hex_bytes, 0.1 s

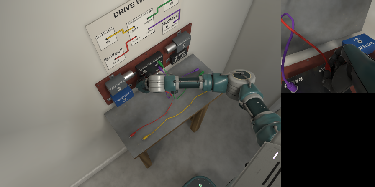R -80 958 577, -8 43 90, -54 74 -40, 2, tips 18 34 106, 19 57 108, 6 44 65, -10 43 57, -21 41 52. Base. Camera 1112, -10 89 45, 99 12 0

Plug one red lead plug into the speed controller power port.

800800800800800800FFF80380D8028037EC7F7800800800800800800800800800800800800
